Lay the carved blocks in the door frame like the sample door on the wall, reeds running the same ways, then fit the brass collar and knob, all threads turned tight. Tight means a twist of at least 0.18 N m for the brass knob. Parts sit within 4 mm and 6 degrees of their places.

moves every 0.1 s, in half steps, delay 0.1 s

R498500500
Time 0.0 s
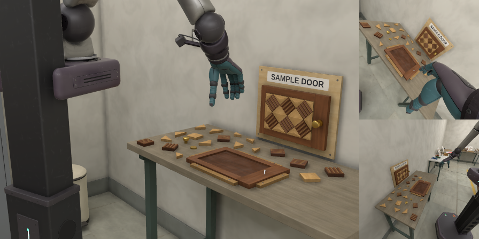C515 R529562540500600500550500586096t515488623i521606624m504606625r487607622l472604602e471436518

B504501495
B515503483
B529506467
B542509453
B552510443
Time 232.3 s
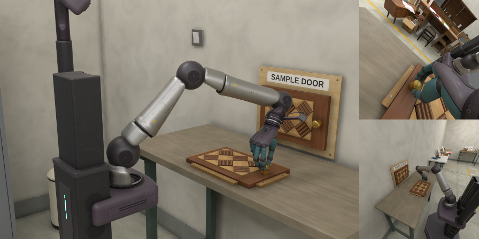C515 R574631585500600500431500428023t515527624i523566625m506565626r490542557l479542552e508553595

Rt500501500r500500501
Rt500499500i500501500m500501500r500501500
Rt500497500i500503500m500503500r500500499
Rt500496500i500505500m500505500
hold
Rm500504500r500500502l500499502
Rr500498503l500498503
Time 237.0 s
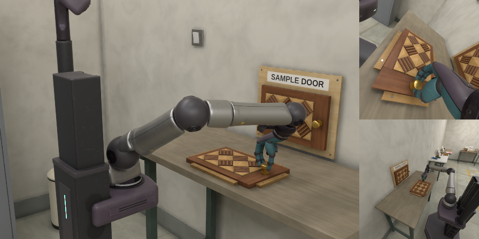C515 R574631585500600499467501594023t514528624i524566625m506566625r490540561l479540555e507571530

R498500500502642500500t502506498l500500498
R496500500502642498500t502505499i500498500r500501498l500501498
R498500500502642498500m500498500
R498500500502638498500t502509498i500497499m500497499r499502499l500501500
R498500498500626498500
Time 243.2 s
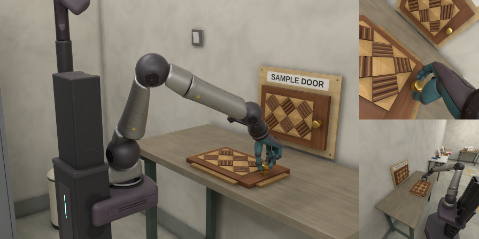C515 R574631585499600498568502573035t515522625i523572625m506572625r490540566l479539559e480544541

R500496496504360500500
R500498496502360502500
R500500496502360504500
R498500496500366504500t500506500i500495500m500495500
R498500498500382504500
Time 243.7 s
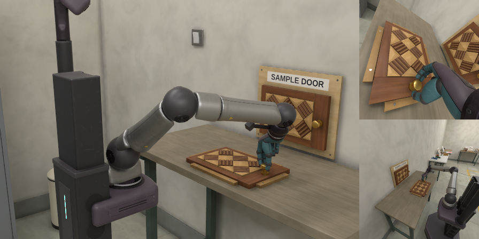C515 R574631585501600499479501598035t515522625i523572625m506572625r490540566l479539559e501565529

R498500498500408504500m500495500
R496500500500442502500t500503499i500499500m500498499
R496500498500480502500t501508498i500497499m500496499r500500498l500500499
R496500498500522502500t501513496i499494498m500494498r500500497l501500497
R498498500500560500500t501514496i499494498e460480464
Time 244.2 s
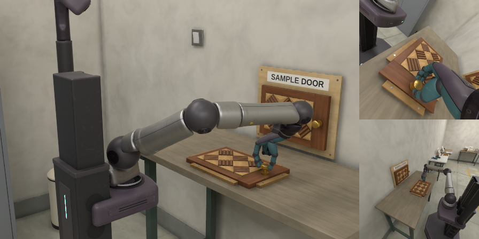C515 R574631585500600500429500570025t515527624i523567625m506567625r490540566l479539559e514574537

R496498500500594500500r500500497
R496498500500618500500m500494498r500500497l500500498
R496498500500632500500l500500498
R498498500500638500500i500495499r500500497l500500498
R498498500502640498500t502512497r500500497l500501498
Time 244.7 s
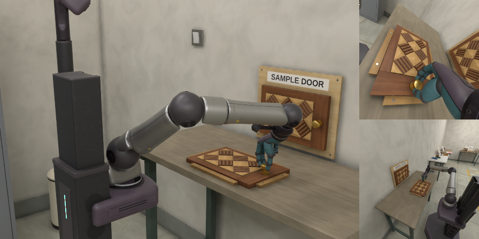C515 R574631585500600499482501598023t515529624i523566625m506566625r491540561l479539555e501566529

R498498500502642498500
R498498500502642498500t502512497i499496499m499495498r500501497l500501498
R498498500500636498500t502511497l500501498
R498500498500622498500t502510498i499497500m500496499
R498500498500610496500r499501499l500501499
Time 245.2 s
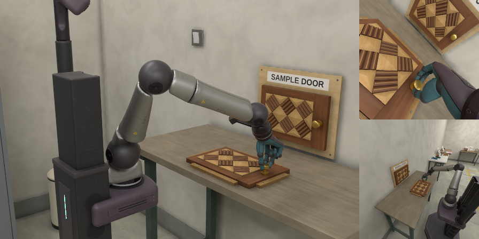C515 R574631585498600499570502571023t515528624i524566625m506566625r491541557l479541552e480544541

R498498498500598496500l500501499
R498498498500590496500t502509498i500497499m500497499r499502499
R498498498500584498500t501508498i500497499
R500498500500580498500t501506498i500498499
R500498500500582498500t501507498
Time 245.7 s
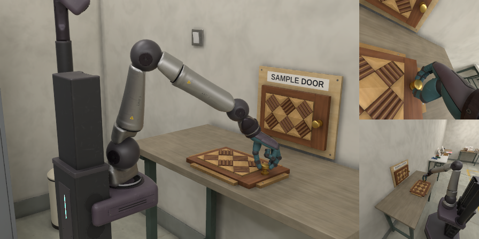C515 R574631585499600500599501510023t515528624i524567625m506567625r490543556l478542551e473533569

R500498500498586498500t502508498i499497499
R500496498498590498500t502511497i499495499m500495498e517504553
R500496498496604498500t502514497i499494499m500493498
R502496498496618498500i499493499
R502498498496630498500m499493498
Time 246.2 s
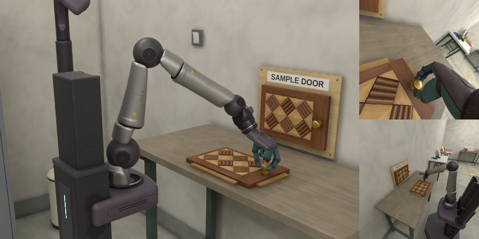C515 R574631585499600501588501452023t515529624i524567625m507567625r490543556l478542551e474533582

R502498496496638498500t502512497i499494499m499494498
R500498496498640500500t502510498i499497499m499496499
R498498498498640500500t502508498i499499499m500498499e599558551
R498498498498640500500t502506499m500499500
R498498498498640502500t501505499i500501500m501500500r500500501l501499501
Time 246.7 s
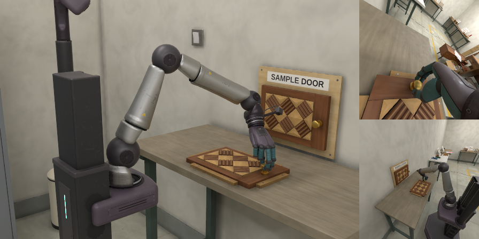C515 R574631585501600501515501401023t515527625i523566625m506565625r490543556l478542551e490540593

R498498498498628502500i500499500m500499500r500499502l501499502
R498500498498610502500r500499503
R498500498500578502500t502506499
Rt503506499
R500498498500520502500l500500501
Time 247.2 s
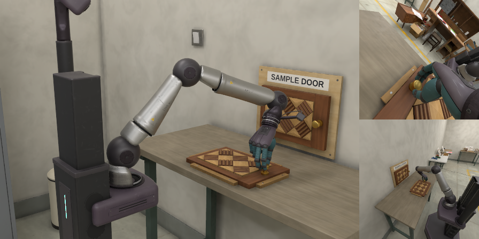C515 R574631585501600499437500422024t514527625i523566625m506566625r490542558l479541553e506552598

Rt503505499
Ri500499500m500500499r500500501l500499501
Ri500499500
Rt502504499i500499500
Rt501502500i500500499m500500501
Rt500499500i500501500m500500501r500500499l500501500
Rt500497500i500503500m500502501
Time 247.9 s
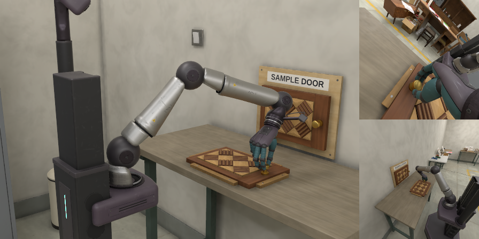C515 R574631585500600499430499428025t514526625i524566625m506566625r490542560l478540554e508554598

R498500498t500496500i500505501m500505500
Rt500496500i500503500
Ri500502500r500500502l500499501
Rt501498500i500501500r500499504l500500502
Rt501500500r500499505
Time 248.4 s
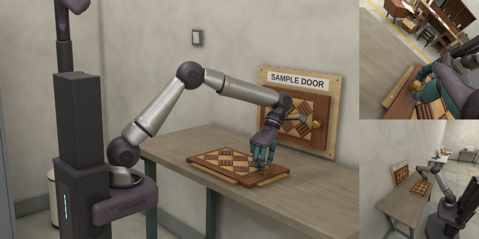C515 R574631585500600499430499428034t514522625i524570625m506571625r490542560l478541554e508554598

R498498500502482500500r500499505l501500502
R498498500502456500500i500501500r500500502l500500502
R498498498500422500500r500500502e451458493
R498498498500394500500l500500501
R498498498500374500500
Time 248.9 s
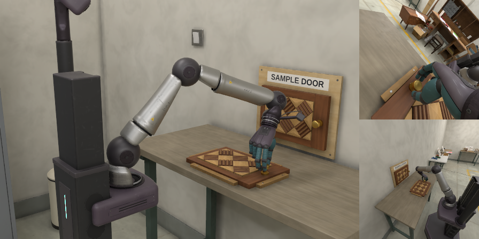C515 R574631585500600500452500412035t515522625i524572625m506571625r490541565l478541557e504551597

R498498500500364500500
R498498502500360500500l501499501
R498498502500360500500
R498498502500360498500
R496498500500360498500l500499501
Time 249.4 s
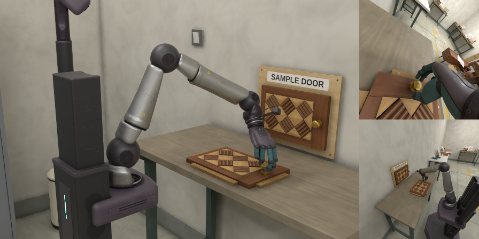C515 R574631585499600500541501409035t515522625i524572625m506571625r490540566l479540559e487538591

R496498500500370498500
R496498500500384498500
R498498498500396498500
R498496498500406498500
R500496496502412496500e491498429
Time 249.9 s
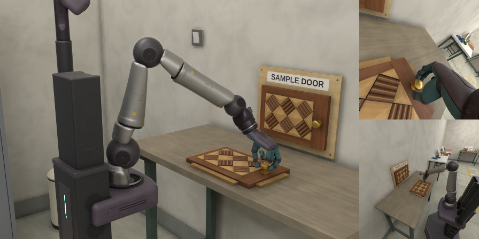C515 R574632585498600500595502470035t515522625i524572625m506571625r490540566l478539559e474533581

R502496496502416496500
R501496494502416498500
R502496496502412498500
R502496498504408498500
R502494498504398498500
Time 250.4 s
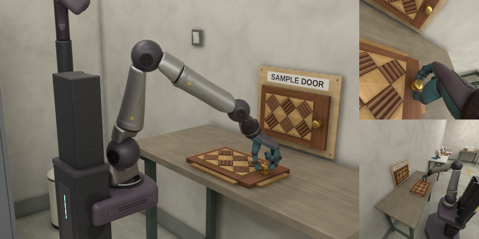C515 R573632585498600498596502529035t515522625i524572625m506571625r490540566l478539559e474533565

R502492498506386499500e551578340
R502492498506372499500
R502492496506366499500
R501494494504362500500
R499496494504360502500
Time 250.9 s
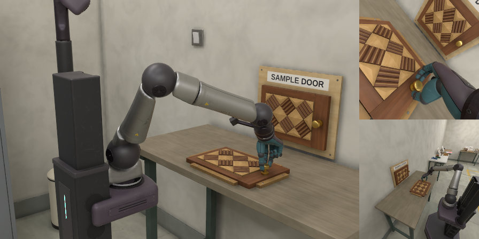C515 R574631585500600498543501590035t515522625i524572625m506571625r490540566l478539559e484548537

R500498496502360502500
R500500496502360502500
R498502498500368502500t500506500i500495500m500495500
R498502498500384504500
R498500500500410504500m500495500
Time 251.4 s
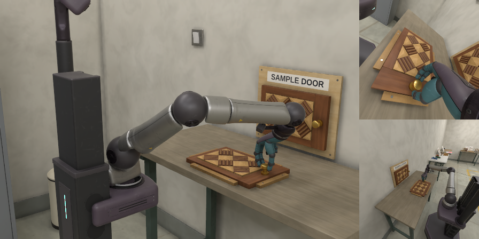C515 R574631585502600500452501588030t515524625i524570625m506569625r490540566l478539559e506568532

Rt500503499i500499500m500499499
R496500498498484502500t501508498i500497499m500497499r500500498l501500499
R496500498498526502500t501513497i499494499m500495498r500500497l501501497
R496500498498564500500t501511497i499495499
R496498498500598500500t501512497r500500497l501500497e427454451
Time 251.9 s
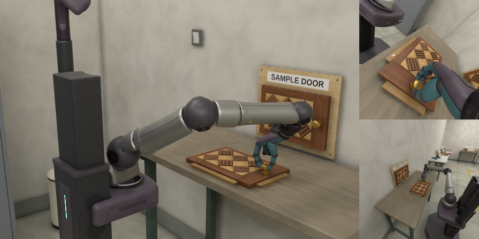C515 R574631585500600500435500576023t514528624i524566625m506566625r490540564l479539557e514573537

R496498500500620500500t502510497r500500497l500500498
R496498500502634500500t502509498i500497499l500500498
R498498500502640500500t502508498m500496499r500500497l500500498
R498498500502642498500m500497499l500501498
R498498500502642498500t502508498r500501497l500501498
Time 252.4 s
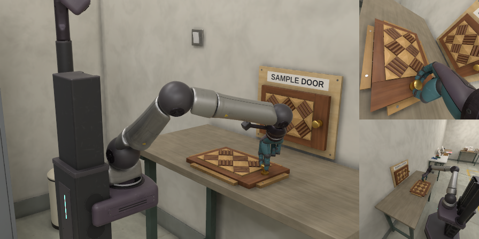C515 R574631585499600499512501599023t514528624i524566625m506566625r490540560l479540554e496560530

R498500500502642498500i499498499l500501498
R498500498500636498500r500501498l500501498
R498500498500622498500
R498500498500608498500t502511497m500497499r500501499l500501499
R498498498500598496500t503512497i500496500m500495499
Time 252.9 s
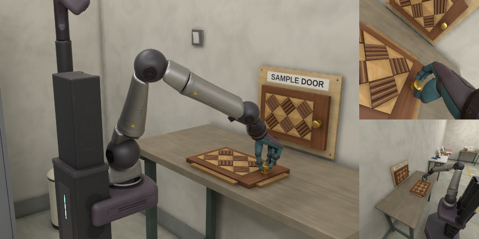C515 R574631585498600499586502551023t514528624i523566624m506566625r490541557l478541551e478539549

R498498500500590496500t503514496i499494499r499501499
R498496500502584496500m500494498r499501499
R500498500502580498500t502513497
R500498500500584498500t502512497i499495499m500495498
R500498500500588498500
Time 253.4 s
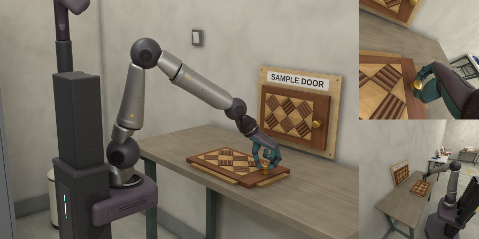C515 R574631585499600500600501494022t515529624i523567625m506566625r490543556l478542551e472532573

R500496498498594498500t502511498e517504555
R500498498498606498500t502510498m500495499
R502498498496620498500t502509498
R502498498496632498500t501508498i500496499m500496499
R502498498496638498500t501507498i500497499m500497499
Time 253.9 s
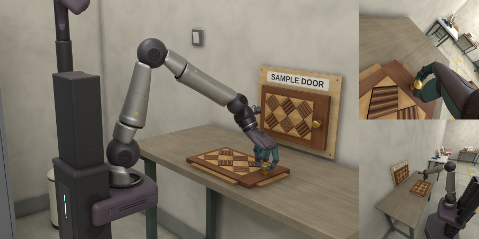C515 R574631585499600501572502431023t515528624i523567625m506566625r490543556l478542551e476533585

R500498498496642498500t501507498m500498499
R500498498496642500500t502507499i500499500m500499500
R498498498498642500500r500500501l501500501e601568545
R498498498498640500500t502509498m500498500
R498498498498626500500t503508498m500498499
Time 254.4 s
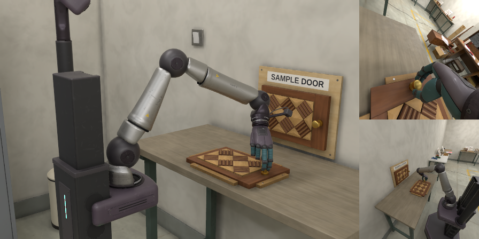C515 R574631585501600500484500401024t514527625i524566625m506566625r490543556l478542551e494543597

R498498498498608502500t503506498m500499499
R498498498500576502500t502505499i499500500l500499501
Rr500499501
Rt502508498i499498499
Rt502510497i500497499m500498499r500501500
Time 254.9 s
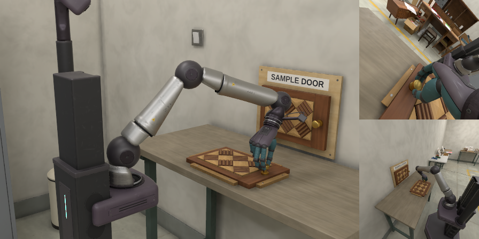C515 R574631585500600500432500427024t515527624i523567625m506566625r490542558l478541552e507553599

Rt502511497i500496499m500497499r500501499l500500499
Rt503512497m500496499r500501498l500501499
hold
Rt501505499i500498500m500499500r499500500
R500498496t500499500i500501500m500501500r500500501l500499501
Rt500497500i500503500m500503500
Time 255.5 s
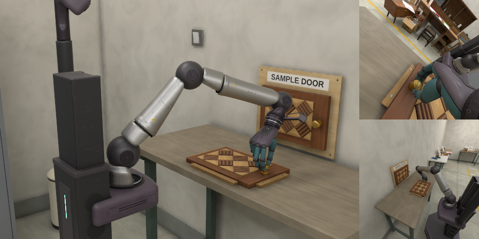C515 R574631585500600500431500428024t515527624i524566625m506565625r489543557l478542552e507554599

Rt500496500i500504500m500505500
Rm500504500
hold
Ri500501500m500501500r500498503l501500502
R498500500500498500500t500499500i500501500m500501500r500498504l500500503
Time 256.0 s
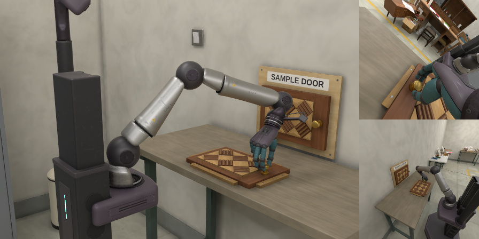C515 R574631585500600500430500428032t515523624i524570625m506570625r490543558l478541553e508554599

R498500500500480500500i500501500r500500504l501499505
R498498500500454500500i500501500m500501500r500500504l500499503
R498498498500420500500e449456495
R498498500500392500500l500500502
R498498500500372500500r500500502
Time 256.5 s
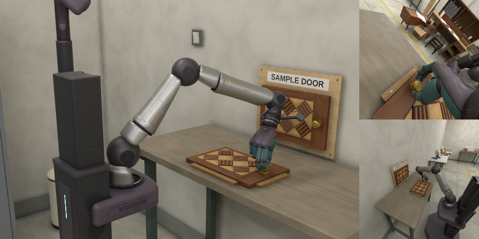C515 R574631585500600500453500412034t515522624i524571625m506571625r490541564l478540557e504551599

R498498500500364500500
R498498500500360500500l501500501
R496498502500358500500r500499501
R496498502500358498500
R496498502500360498500l500499500
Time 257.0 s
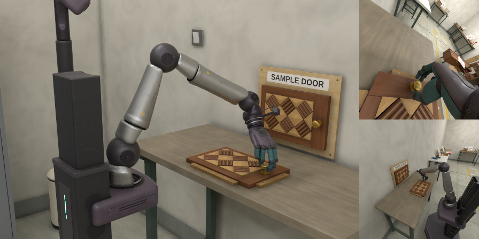C515 R574631584499600500543501410034t515522624i524571625m506571625r490541566l479540559e486538593

R496498500500372498500
R496498500500388498500
R498498498500400498500
R500496498502408498500
R500496496502414498500e491500429
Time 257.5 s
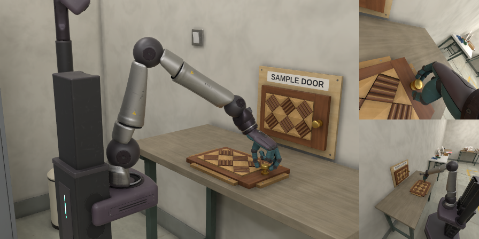C515 R573632585498600500596502471034t515522624i524571625m506571625r490540566l478539559e473532582

R502496496502418496500
R502496496502420496500
R502496498502416498500
R502496498502412498500
R502494498504404500500e533544362
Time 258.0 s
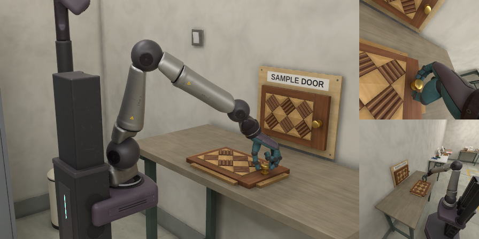C515 R574632585499600498596502528034t515522624i524571625m506571625r490540566l478539559e473533567

R502492498504390500500
R502492498506376499500
R500492498506366499500
R500494496506362499500
R500496496504360500500
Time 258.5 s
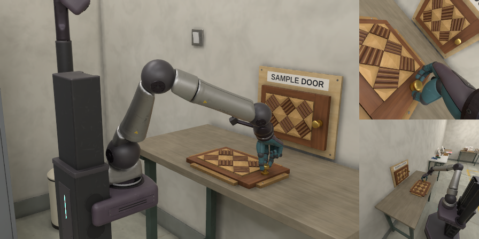C515 R574631585500600498547502588034t515522624i524571625m506571625r490540566l478539559e483546540

R500498496502360502500
R500500496502360502500
R498502496500364504500t500504500i500496500m500496500
R498502498500380504500
R498500498500404504500t500504500i500496500
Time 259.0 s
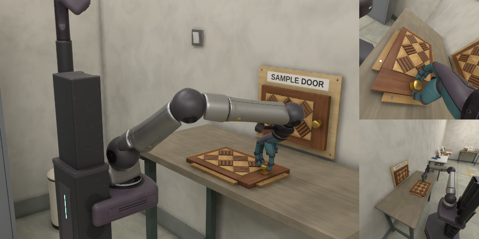C515 R574631585501600500455501589031t515524624i524570625m506570625r490540566l478539559e505565533

R498500500500440502500t501500500i499500500m500501500l501500500
R498500500498478502500t501509498i499496499m500496499r500500499l501500499
R496500500498520502500t502518495i499491498m500492497r500500497l501501497
R496498498498558500500t502525492i499487497m499488496
R496498500500596500500t502520494i499490497m499491497r500500497e429456452
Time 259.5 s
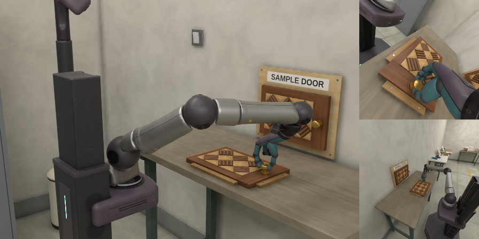C515 R574631585500600500434500575023t515529624i523566625m507566624r490540564l479539557e514571538

R498498500500622500500t503520494i499490497m499491497r500500497l500500498
R498498500502638500500t503519494i499491497l500500498
R498498500502646500500t503517495i499492498m500493498r500500497l500500498
R498498500502648498500t503514496i498494499m500495499r500500497l501501498
R498498500502648498500t502512497i499495499m500496499l501501498
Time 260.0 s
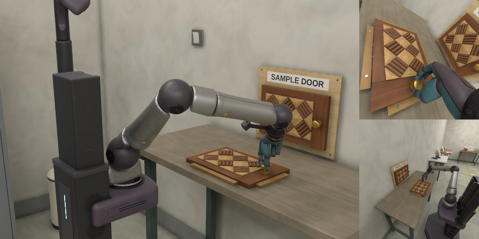C515 R574631585499600499513501599022t515529624i524565625m506565624r490540560l479540554e496558532

R498500500500646498500t502511497r500501498l500501498
R498500500500640498500t502509498i499496499m500497499r500501498l500501498
R498500498500622498500t502508498i499497499m500498499
R498500498500602496500t502507498r500501499l500501499
R498500498500588496500t502508498
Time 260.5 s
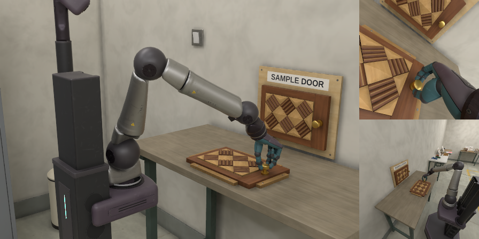C515 R574631585498600500588502547023t515528624i524566625m506566624r490541557l479541551e477538552

R498498500500582498500t502509498i499496499r499501499
R498498500500578498500t502513497i499494499m500495499r499501499
R500498500498578498500t502514496i499492498m500494498r499502499
R500498500498578498500t502514496
R500498500498584500500t502513497
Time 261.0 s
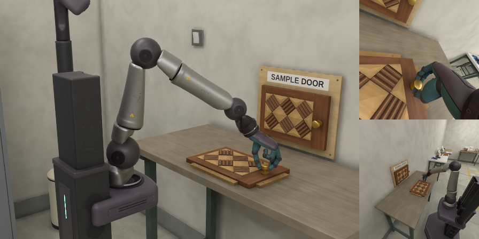C515 R574631585499600501600501492022t515529624i524566625m506566624r490543556l478542551e472532574

R500498498498594498500i499493498m500494499
R500498498496604498500t503512497e533512555
R502498498496618498500t503511497m500495498
R502498498496628500500t503509498i498494499m500495499
R500498498496624500500t502508498i499495499m500496499
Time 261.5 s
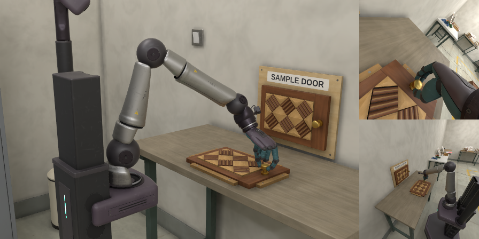C515 R574631585500600502572501431022t515528624i524565625m506566625r489543556l478542551e476534586

R498498498496606500500t503509498i499496499m500497499
R498498500496570500500t505508498i499497499m500498499
R500498500496538502500t507507499i499498500m500499500
Rt507506499r500500501
Rt507510498i499496499r500499502l501499501
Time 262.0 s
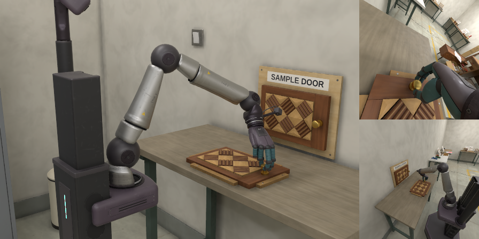C515 R574631585500600500524500403023t513527624i523566625m506565625r489543556l478542551e487539595

Rt506520494i499491497m500493497l501499502
R500500498t505530489i498486495m499488495
R500500498500500500500t505532487i498485494m499487494r500500499l500500499
R500500498500506500500t505532487i498484495m499487495r500501498
R500500498500532500500t506532487
R500500498498566500500i498484495
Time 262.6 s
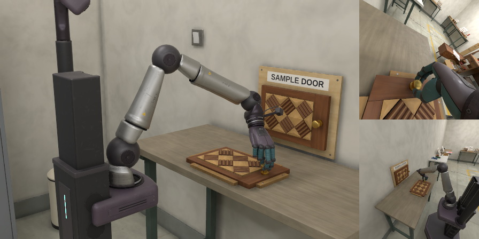C515 R574631585500600500521500402021t515529624i523565625m506564624r490542557l478541552e488539595

R500500498498600500500
R500500498500622502500t508531488
R498500496500626502500t509530488i497486495m500488495e592568517
R498500498500616502500t510529489l500501500
R498500498500580502500t512528490i498488496m500489496
